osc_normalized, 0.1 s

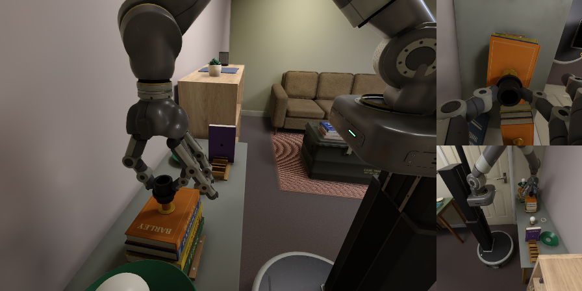R 553 199 238, 0 7 -100, -100 -9 -1, 32, tips 0 -29 175, 30 95 176, 0 26 177, -30 108 170. Base. Camera 385 532 510, 13 -88 -46, -99 -16 2

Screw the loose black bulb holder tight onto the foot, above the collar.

[0.000, 0.000, 0.000, 0.000, 0.002, -0.287, 0.78, 0.000, 0.006, -0.003, 0.000, 0.000, 0.000, 0.000, -0.007, -0.003, 0.000, 0.000, 0.000, 0.000, 0.000, 0.000]
